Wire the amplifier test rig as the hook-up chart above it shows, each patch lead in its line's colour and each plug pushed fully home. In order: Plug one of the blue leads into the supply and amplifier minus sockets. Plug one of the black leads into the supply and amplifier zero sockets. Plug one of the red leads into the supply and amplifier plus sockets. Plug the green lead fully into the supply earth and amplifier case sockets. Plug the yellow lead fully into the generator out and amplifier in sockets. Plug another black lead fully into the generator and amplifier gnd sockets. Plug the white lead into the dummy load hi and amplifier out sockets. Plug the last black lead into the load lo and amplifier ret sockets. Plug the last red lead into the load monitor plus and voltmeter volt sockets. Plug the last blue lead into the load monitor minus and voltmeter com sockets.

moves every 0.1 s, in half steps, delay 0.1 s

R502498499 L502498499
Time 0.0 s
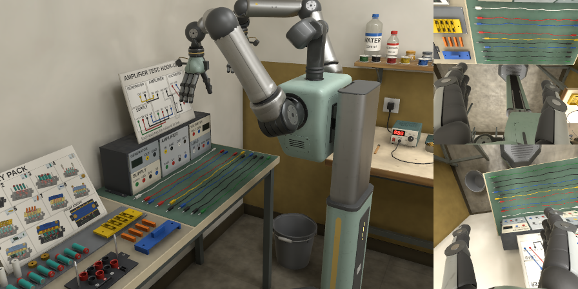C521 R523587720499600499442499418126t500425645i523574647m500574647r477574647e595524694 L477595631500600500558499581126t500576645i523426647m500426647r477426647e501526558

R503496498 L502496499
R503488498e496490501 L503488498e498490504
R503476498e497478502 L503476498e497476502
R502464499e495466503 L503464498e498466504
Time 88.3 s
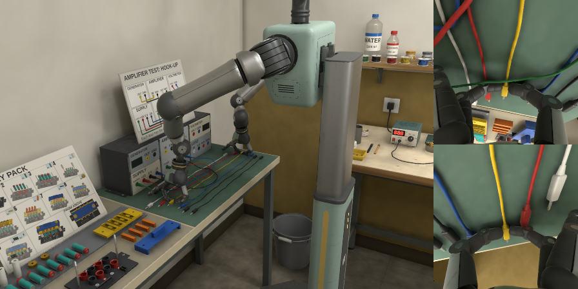C521 R524705740503596528418486556008t500487628i523602629m500512631r477600631e572587747 L446704614480596483590510457007t500513627i523398630m500487631r477397629e458590568

Rt500502499i500495504m500493495r500497502 Lt500498499i500504504m500508495r500506505
R499504498i500492506m500493495r500494505 Lt500497500i500508506m500509496r500506505
Rt500504500m500493497r500493505 Li500508506m500508496r500506505
Rt500503500i500494505r500495503 Lt500497500i500506505r500506505
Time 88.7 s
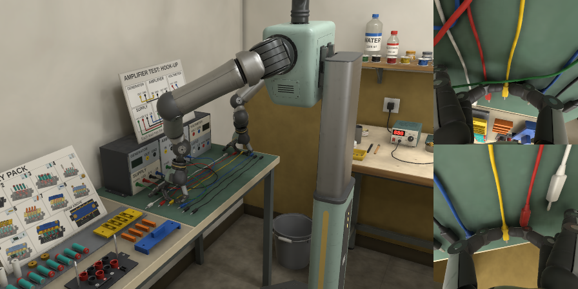C521 R524705740503596528418486556007t500486627i523595635m500511629r477594637e572587747 L446704614480596483590510457006t500513627i523405635m500489630r477403634e458590568

Ri500493504r500496503 Li500507504r500507505
Rt500503500i500493504r500494504 Li500507504r500507504
Ri500493504r500493504 Li500507504r500507504
Ri500493504r500497502 Li500507504r500507504
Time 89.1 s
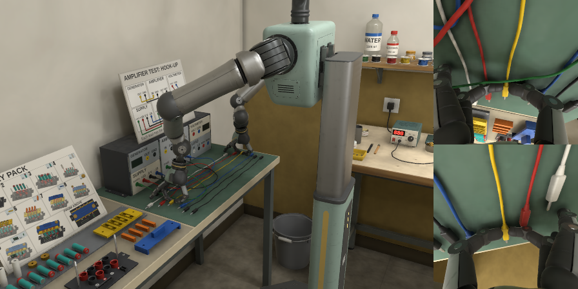C521 R524705740503596528418486556007t500487627i523590638m500511630r477587641e572587747 L445704614480596483590511457006t500513627i523407636m500489630r477412640e458590568

Ri500493504r500498501 Lr500507504
R502492496t500508496m500486492 L502494495t500492497m500514492
R508472493t500514492m500478484r500501499 L505476493t500486492m500523483r500502501
R518444487500498500500t500517489i500494503m500474480r500499500 L516454491500504500500t500484490i500506504m500525481r500502501
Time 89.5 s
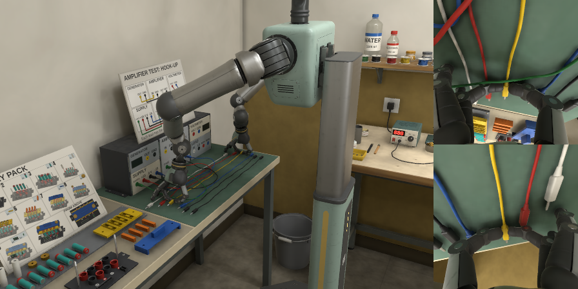C521 R524702740503596528418486556006t500487627i523585641m500510630r477585642e573586748 L446702614480596482590511457005t500513627i523412639m500489630r477418643e458589566

R532422475500494500500t500515491i500494503m500477484r500498501 L527434487500510500500t500488493i500507504m500521486r500505502e485464478
R551414460500480500500t500512494i500494503m500482489r500495503 L540428477500524500500t500491495i500507504m500517490r500507503e484458468
R567418448500458500500t500513493m500480487r500495503 L552432471500544500500t500491496i500507504m500516491
R552424434500444500500t500514491m500477484r500497502 L560436468500556500500t500490494i500506503m500519488r500502501
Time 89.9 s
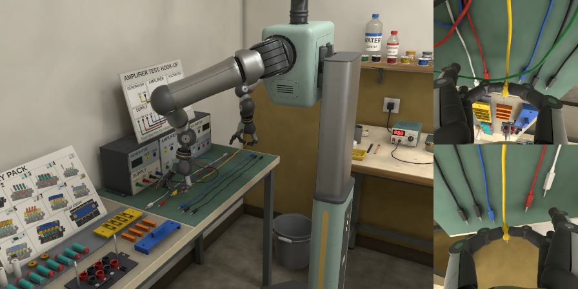C521 R536683730496596528408486536005t500488628i523578645m500511631r477581644e584578753 L455687609476596488576511436005t500512628i523420644m500489630r477424646e455581558

R508428420499440498500t500516489m500475481r500499500e491476505 L560436473502560499500t500488493m500521486
R458440418499440498500t500517488m500472478e441484497 L538442494502560499500t500486491m500524483r500499500
R418454424501440497500r500501499e403480491 L497446531500560500500t500484490m500526480
R403464433501442497500r500499500e396478483 L466456558500558500500t500483488m500528477
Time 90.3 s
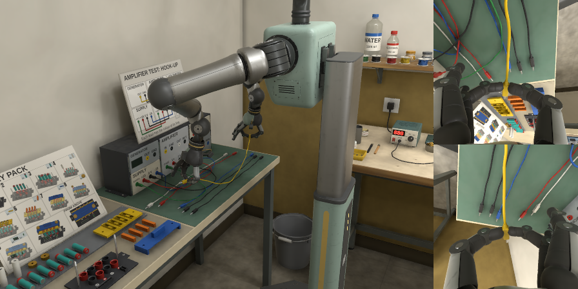C521 R525671713485596523401486491005t500488628i523578645m500511631r477581644e575573753 L460674612473596501540512409005t500512628i523423645m500489631r477423646e454574550

R398466438500440500500t500517487r500497501e410476479 L453464568502558499500
R401466439500440500500 L451468567502558499500
R402464436500440500500t500516489m500475481 L453468568500560500500
R401464434498440501500t500517487m500472478 L449472568500560500500
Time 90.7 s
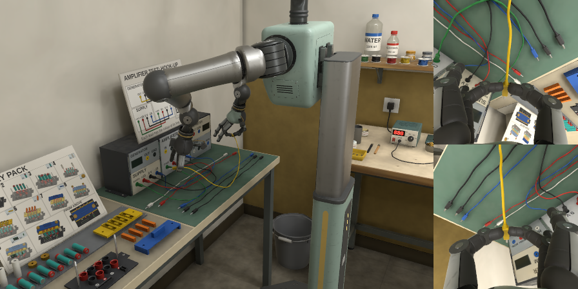C521 R502664699476596514415487449005t500488628i523578645m500511631r477578645e557569747 L449667627477596513496512401005t500512628i523423645m500489631r477423646e452568551

R403466438498442501500 L445480565502560499500e493476520
R397474448498444501500 L441488566503560501500
R394484463500444500500t500516489m500475481 L438498560503558501500
R404500485500452500500t500517487m500472478 L443508553503550501500
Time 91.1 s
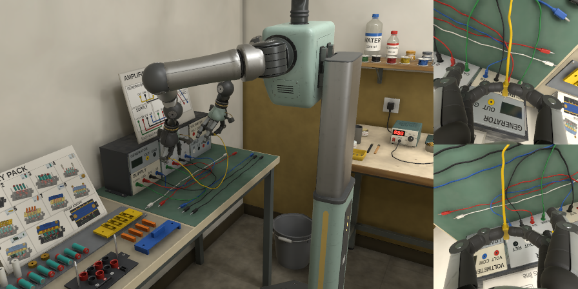C521 R482659689473596504440487421005t500488628i523578645m500511631r477578645e544566741 L437666639484596522459514410005t500512628i523423645m500489631r477423646e451564557

R421512506498466501500 L450514542503538501500
R445518517498482501500 L464516530500524500500t500484489m500527479
R462516519499492503500 L474514519t500487492i500503501m500522484r500502501
R481512515t500516488m500474480 L485508511501502502500t500491495i500505502m500517489r500504501
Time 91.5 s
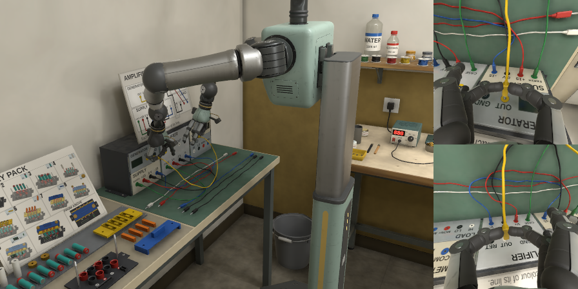C521 R468663691472596499454486412005t500488628i523578645m500511631r477578645e540568737 L427669647489596525442514420005t500512628i523423645m500489631r477423646e451566564

Rt500513491i500497501m500479485r500497501 L495502503t500492496i500503501m500515491r500503501
R502500499t500510494i500495502m500484490r500495502 Li500499500r500500499
Rt500508495i500497501m500487493r500497501 Lr500497499
Ri500500501r500500501
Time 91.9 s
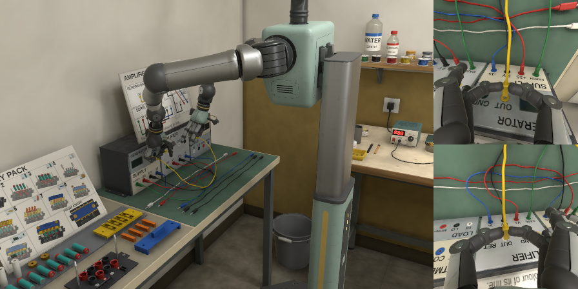C521 R467664692472596499455486412005t500488628i523574646m500511631r477574646e540568737 L426669647488596526442514420005t500512628i523424646m500489631r477424646e451566564

Ri500502499r500502499
Li500499499
R505498502 L504498500
R505498502 L504498500
hold
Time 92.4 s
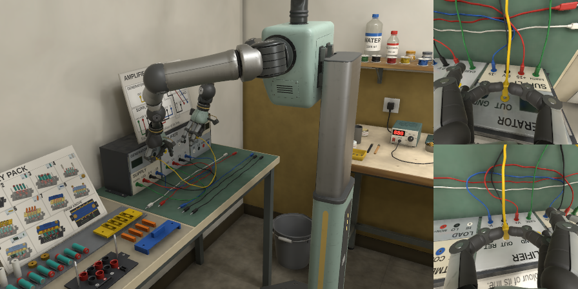C521 R467664692472596499454486412005t500488628i523576645m500511631r477576645e541568737 L426669647488596526442514420005t500512628i523423645m500489631r477423646e451566564

hold
L499504503500496500500
L497508506498494501500
L495508507
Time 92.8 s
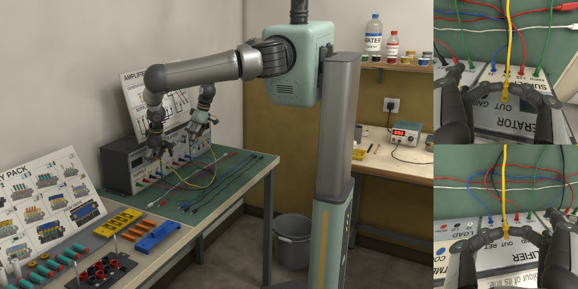C521 R467664692472596499454486412005t500488628i523576645m500511631r477576645e541568737 L426671648487596525444514418005t500512628i523423645m500489631r477423646e451567566

L495504507
L494504506
L494504506
L493500504
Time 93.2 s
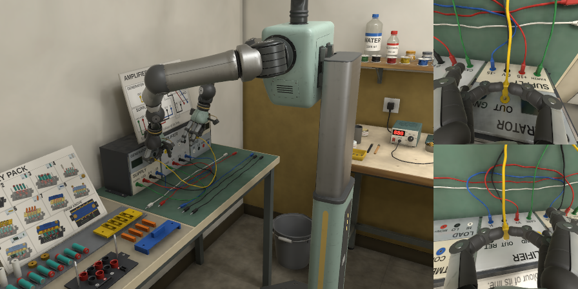C521 R467664692472596499454486412005t500488628i523576645m500511631r477576645e541568737 L424672650487596524444513418005t500512628i523423645m500489631r477423646e451568568

L493496504
L492496507
L492496507t500490494m500517488r500499500
Lt500488493m500520486
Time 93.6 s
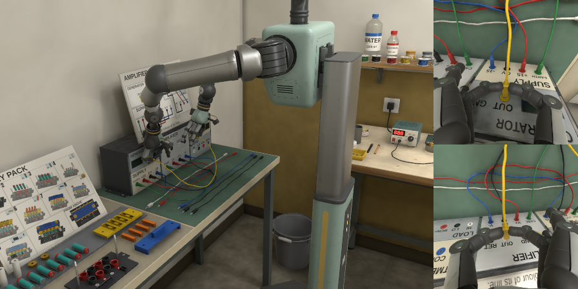C521 R467664692472596499454486412005t500488628i523576645m500511631r477576645e541568737 L422672650487596524444513418005t500512628i523423645m500489631r477423646e451568569

Lt500487492m500522484
Lt500485490m500525481
Lt500483488m500527478
L499498503t500486491m500523484
L498498504t500495497m500509495
Lt500501500m500501500e500496512
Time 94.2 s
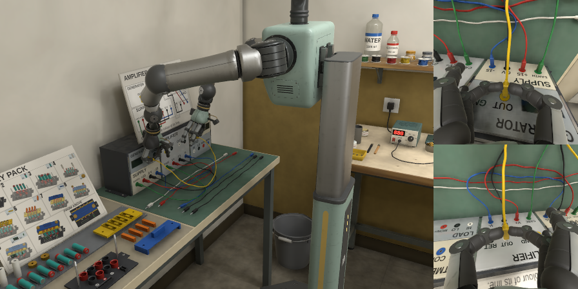C521 R467664692472596499454486412005t500488628i523576645m500511631r477576645e541568737 L422672650487596524444513418005t500512628i523423645m500489631r477422645e451568570

Lm500499500
Lt500501500
L500498500t500501500m500499500
L502498499t500502500i500498499m500498499r500498499
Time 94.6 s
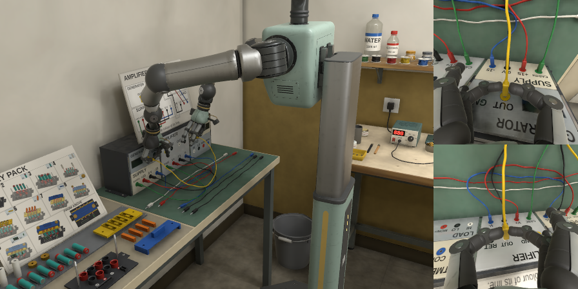C521 R467664692472596499454486412005t500488628i523576645m500511631r477576645e541568737 L422672651487596525444513418008t500514628i523423645m500488631r477422646e451567570

L503498498t500503500
L505496497500498500500r500497499
L510496494500494500500t500501500
L518494492500490500500t500499500
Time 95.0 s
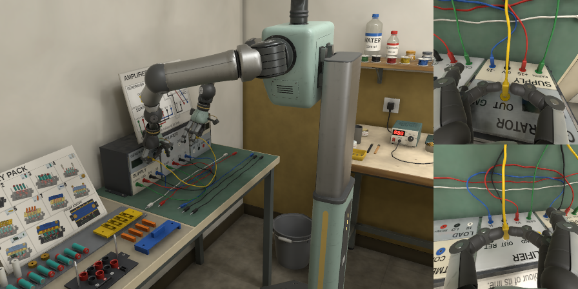C521 R467664692472596499454486412005t500488628i523576645m500511631r477576645e541568737 L422672651487596525445514418012t500516628i523421644m500486630r477420645e451567569

L522496490i500492496r500493496
L520498491t500498501i500476485m500501500r500478485
L514498492t500496501m500505500
L507498496t500496501
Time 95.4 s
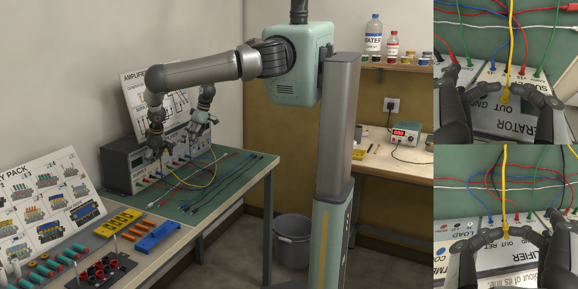C521 R467664692472596499454486412005t500488628i523576645m500511631r477576645e541568737 L426671649486596524448514416010t500515629i523403634m500487630r477403634e451568567

Lt500496500m500505500
L501498502t500496500m500505500
L498498501t500496500m500505500
L497498502t500496500m500505500
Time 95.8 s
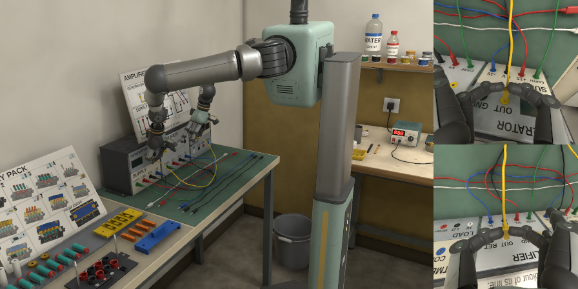C521 R467664692472596499454486412005t500488628i523576645m500511631r477576645e541568737 L426671649486596524448514416001t500511629i523398630m500492630r477399631e451568567

L494496506t500496500m500505500
L491496508t500496500m500505500
L486494512t500500499m500506499
L483494514t500497498m500505497r500499499
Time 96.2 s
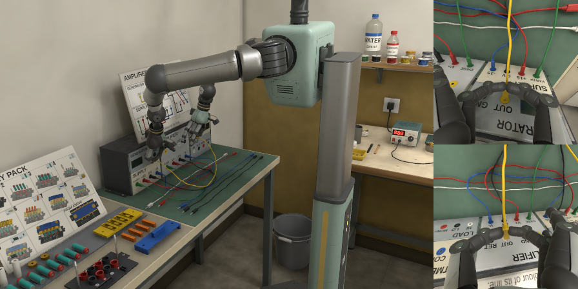C521 R467663692472596499454486412005t500488628i523576645m500511631r477576645e541568737 L425671649487596524448514416000t500509630i523398629m500495632r477399631e451568568

L480492514t500494495i500503503m500510493r500501501
L480494514t500491494i500507506m500512491r500505504
L482492513i500508506r500507506
Li500507506r500508506
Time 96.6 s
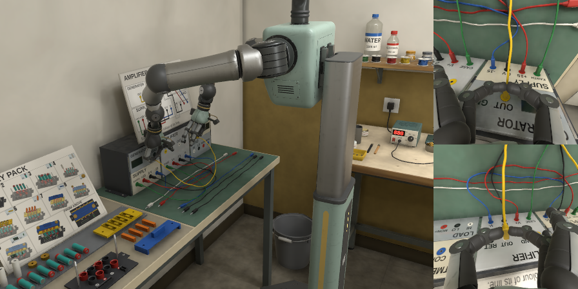C521 R467663692472596499454486412005t500488628i523576645m500511631r477576645e540569737 L424671650487596523448513416000t500509629i523401633m500495631r477402634e451568570

Li500506505r500506505
Li500507504r500506504
L486492512
Rt500509494i500501500m500487494r500501500 L499486503501494502500t500495497i500500499m500507495r500499499
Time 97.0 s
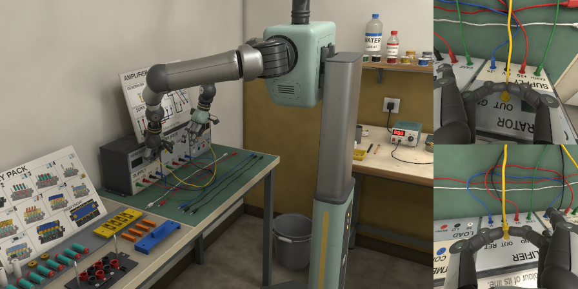C521 R467663692472596499454486412005t500488628i523576645m500511631r477576645e540569737 L424671650487596523448513416000t500509629i523411640m500495631r477411640e451568570

R500500500 L517478490501488502500t500502499i500489492m500497498r500487490
R496500493 L545476470501472502500t500507499i500486490m500491499r500487490e497486467
R490498483 L573478450500454500500t500508500i500488491m500489500
R484496472 L587488430497442499500m500492501r500493495
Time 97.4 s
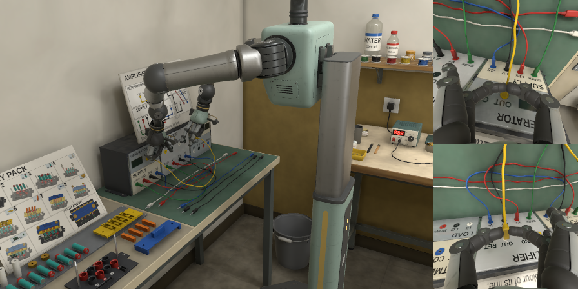C521 R465664692472596499454486412006t500488628i523577645m500511631r477578645e539569736 L430668646483596521462513409003t500512628i523406636m500491630r477407637e451566563

R478496464502500499500 L588500420497438499500i500496497r500495496
R468498460 L581514420497436499500i500496497
R462498457 L576526418497434499500r500495495e505524484
R462500457 L571530418497436499500i500496496r500495496e507526492
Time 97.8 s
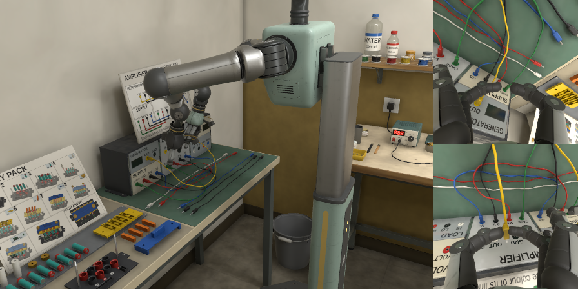C521 R460664684473596499454487412006t500488628i523577645m500511631r477578645e531570728 L448669629476597510507512401013t500517629i523401633m500486630r477402633e452570556

R461500455 L573532418497436499500e506524499
R461506460 L573534418497436499500i500496496e502514508
R463512468 L568538418497436499500e504518507
R470522483 L556550425497438499500i500496496e510534501
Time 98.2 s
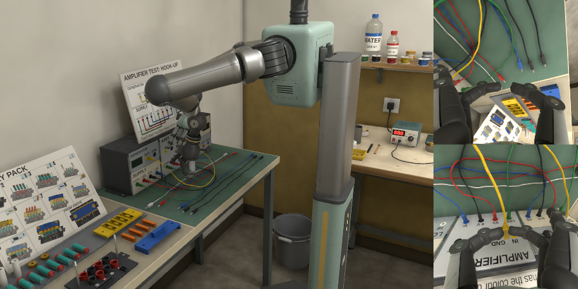C521 R450666674473596499454487412006t500488628i523577645m500511631r477578645e523571718 L465678608475597495558510419014t500517629i523401632m500485630r477397629e453575555

R475528496 L543562434497440499500
R482528505 L524564452497450499500
R486524508 L509562467497462499500
R492520507 L501550481498480501500
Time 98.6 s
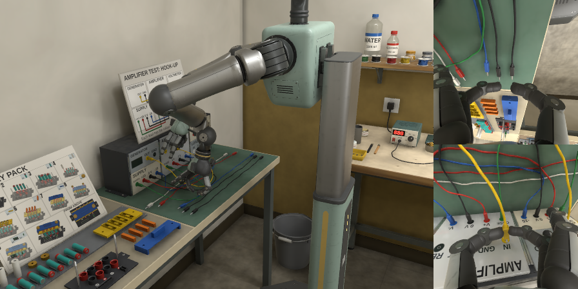C521 R445671674473596500454487412006t500488628i523577645m500511631r477578645e521575713 L471690598480597485582509444014t500517629i523401633m500485630r477397629e456584553

R496514505 L499534489500494500500
R500506504 L502516495
Li500496496
L503498501
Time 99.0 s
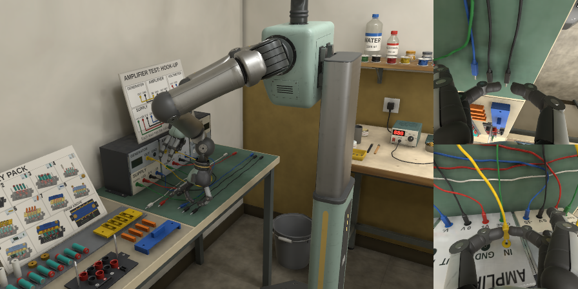C521 R444674674473596499454487412006t500488628i523577645m500511631r477578645e521576712 L470697595481597484585508448014t500517629i523401633m500485630r477397629e458586552

hold
hold
Li500496496
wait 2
R499498503
R497498506500502500500 Li500496496
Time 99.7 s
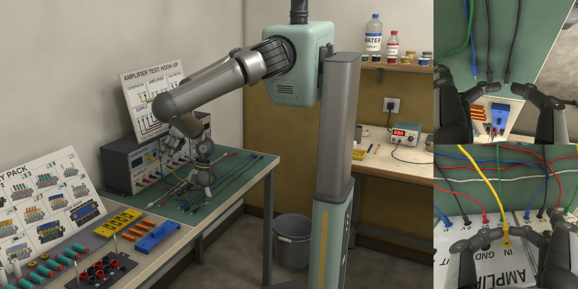C521 R444674675473596499454487412006t500488628i523577645m500511631r477578645e521576712 L470697595481597484585508448014t500517629i523402633m500485630r477397629e458586552

R494500506
R493502504
R493504504
R491504505 Li500496496
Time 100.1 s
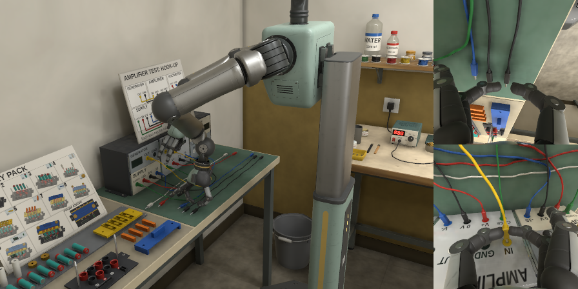C521 R441675676473596500453487413006t500488628i523577645m500511631r477578645e520576710 L470697595481597484585508448014t500517629i523402633m500485630r477397629e458586552

R492500507
R495496507
R495496507
R494496506 Li500496496
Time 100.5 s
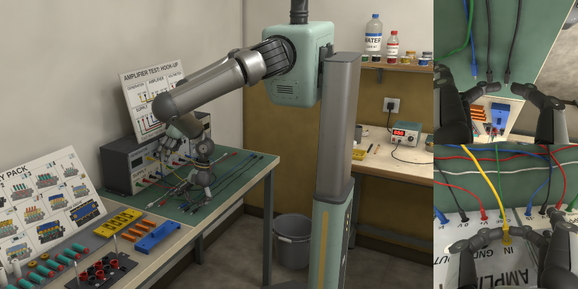C521 R439675677473596500454487412006t500488628i523577645m500511631r477578645e519576709 L470697595481597484585508448014t500517629i523402633m500485630r477397629e458586552

Rt500510493m500484490
Rt500512491m500481487
R498498505t500514490m500478485
Rt500515488m500476483 Li500496496
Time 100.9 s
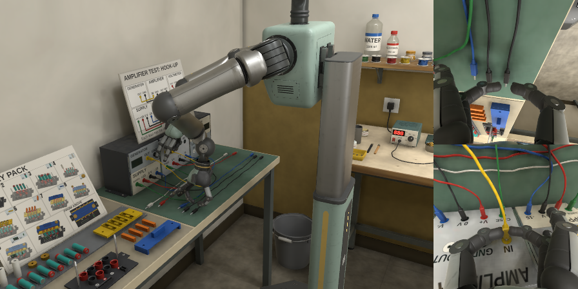C521 R439675677473596500454487412005t500488628i523577645m500511631r477578645e519576709 L470697595481597484585508448014t500517629i523403634m500485630r477397629e458586552

Rt500517486m500472479
R498498505499498503500
R497498506t500518487m500471479
R498496505500498500500 Li500496497
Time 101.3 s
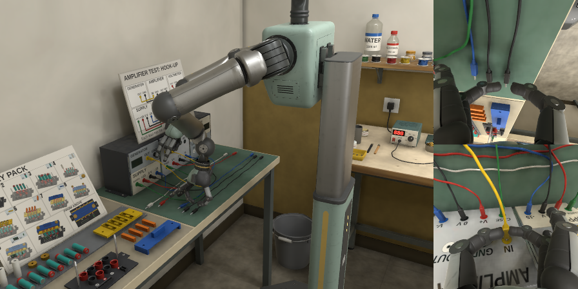C521 R439675677472596499455486412005t500488628i523577645m500511631r477578645e520577710 L470697595481597484585508448014t500517629i523403634m500485630r477397629e458586552

hold
hold
R498498505t500517488m500473481 Li500496496
R497498506t500508495m500486493
Rt500499500m500499500 Li500496497
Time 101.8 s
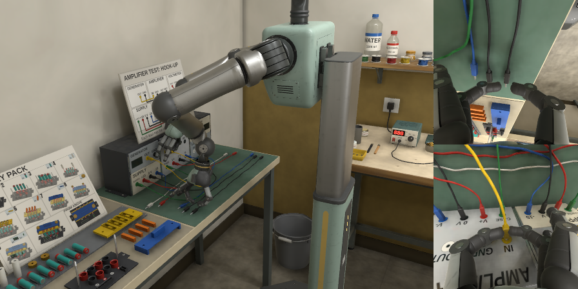C521 R439675677473596499455486412005t500488628i523577645m500511631r477578645e519576709 L470697595481597484585508448014t500517629i523401632m500485630r477397629e458586552

R499498503m500500501
Rt500499500m500501500
R504498502t500499500 Li500499499
Rt500498500m500501499
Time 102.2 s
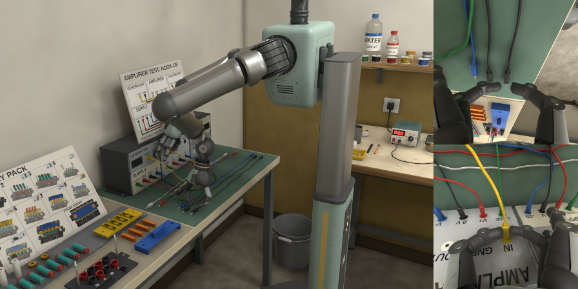C521 R438675678472596499455486412009t500487628i523577645m500513633r477578645e519576709 L470697595481597484585508448014t500517629i523397629m500485630r477397629e458586552

R508496498500502500500t500496500m500502499
R514496492500508500500m500502499
R520496486500514500500t500499500m500502499
R522498483500512500500i500510495r500510495
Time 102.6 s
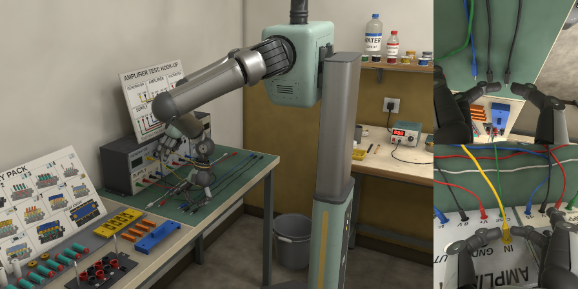C521 R440675676473596501450486415014t500484628i523577645m500515631r477578645e520577710 L470697595481597484585508448014t500517629i523398629m500485630r477397629e458586552

R521498484t500502501i500525484m500497499r500525484e500498500
R515498489t500505501m500494499
R507498496
Rt500504500m500495500
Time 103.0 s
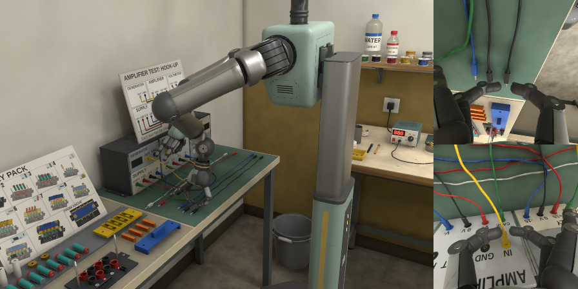C521 R443675674473596501448486416007t500487629i523600631m500511630r477601631e520576710 L470697595481597484585508448014t500517629i523398629m500485630r477397629e458586552

Rt500504500m500495500
R499498503t500504500m500495500
R498498504t500504500m500495500
R494496506t500504500m500495500
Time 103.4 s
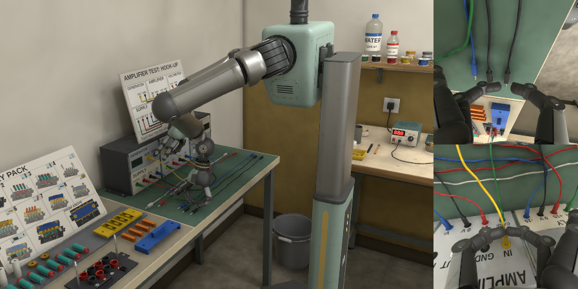C521 R442675674473596501448486416000t500490629i523602629m500506631r477602630e520577710 L470697595481597484585508448014t500517629i523398629m500485630r477397629e458586552

R491496508t500504500m500495500
R489496509t500505499m500494499
R484494512t500505499
R478494515
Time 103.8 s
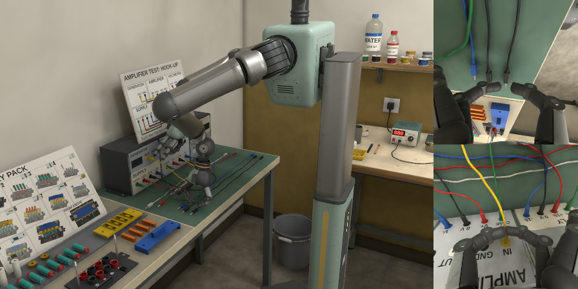C521 R441674675473596501448486416000t500492630i523602629m500505633r477602629e519576708 L471697595480597484585509448014t500517629i523398629m500485630r477397629e458586552

R475496516t500500499m500499498
R480498514t500501498m500498497
Rt500503497i500498502m500494494r500498502
Rt500507496i500494505m500488492r500494505
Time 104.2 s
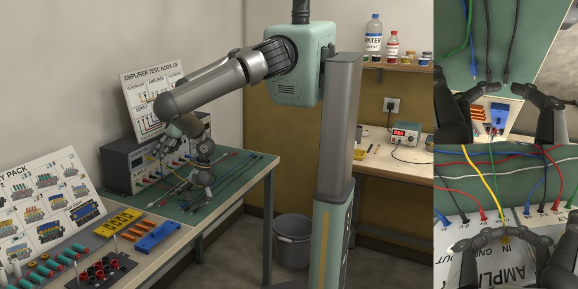C521 R440674675474596501448487415000t500491628i523602630m500505631r477602630e518576707 L471697595481597484585509448014t500517629i523398629m500485630r477397629e458586552

Rt500507496
R487494510i500495504m500490494r500495504
R501488502t500502498i500499501m500496496r500499501
R520482491501504502500t500495500i500504497m500506499r500503497
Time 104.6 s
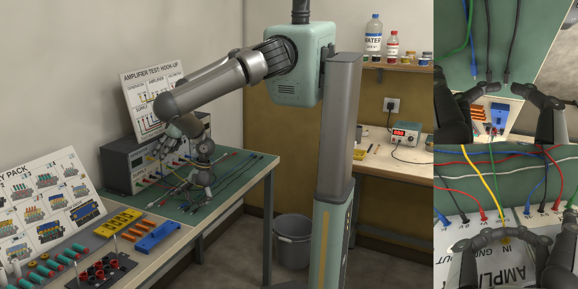C521 R440673675473596501448486416000t500492628i523596634m500504630r477597634e519576708 L470697595481597484585508448014t500517629i523398629m500485630r477397629e458586552

R557480479500514500500t500490501i500506495m500513501r500506495
R588478473500528500500t500490501m500512501e521498537
R610482491500540500500t500493501r500504496
R619490511502544499500m500503500r500503497 L506496499
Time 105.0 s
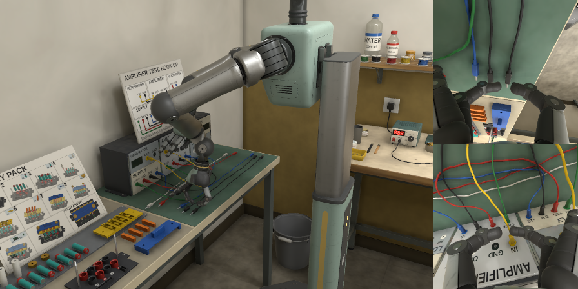C521 R456670672473596507433486427015t500483629i523602630m500516631r477601630e524576717 L470697595481597484585508448014t500517629i523398629m500485630r477397629e457586552

R618502534501546497500t500499500e541512548
R611512550501546497500e531478547
R610516557501546497500t500501500m500499500e530470545
R610516557501548497500e531472542
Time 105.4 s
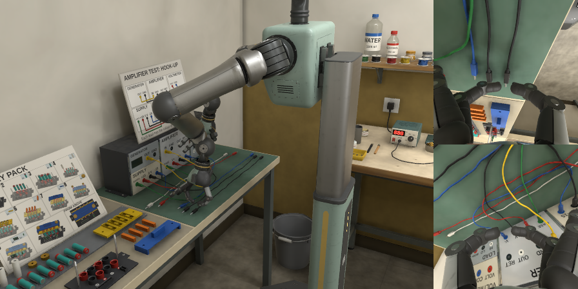C521 R483672683479596516410488458017t500482628i523602629m500516631r477603629e532574728 L470697595481597484585508448014t500517629i523398629m500485630r477397629e458586552

R612516556501548497500e534476540 Le503506498
R611514559501548497500m500499500e536478539
R610514557501546497500e544488542
R610516557501546497500e555500545
